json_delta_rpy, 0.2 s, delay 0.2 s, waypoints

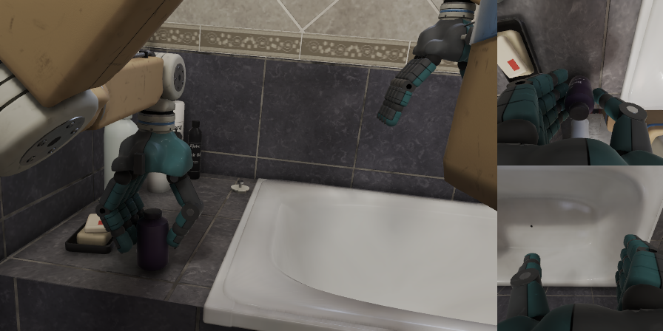R 660 1 295, 0 0 -100, 0 100 0, 156, tips 0 -96 181, 43 93 184, 14 93 184, -14 93 184, -43 93 184. L 442 495 71, 0 0 -100, 0 -100 0, 44, tips 0 37 180, 43 -33 183, 14 -33 183, -14 -33 183, -43 -33 183. Camera -178 266 373, 96 11 -26, 14 -99 8

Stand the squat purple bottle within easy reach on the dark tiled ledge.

{"right": {"position": {"x": 0.2, "y": 0.0, "z": -0.2}, "rotation": {"roll": 0.1, "pitch": -0.1, "yaw": 0.0}}, "left": {"position": {"x": 0.2, "y": 0.2, "z": -10.0}, "rotation": {"roll": 0.1, "pitch": -0.1, "yaw": 0.0}, "grip": 0.19, "thumb": {"thumb_x": 0.0, "thumb_y": -11.3, "thumb_z": -2.7}, "index": {"index_x": 0.0, "index_y": 5.0, "index_z": -1.1}, "middle": {"middle_x": 0.0, "middle_y": 5.1, "middle_z": -1.1}, "ring": {"ring_x": 0.0, "ring_y": 6.2, "ring_z": -1.1}, "little": {"little_x": 0.0, "little_y": 5.0, "little_z": -1.1}}}
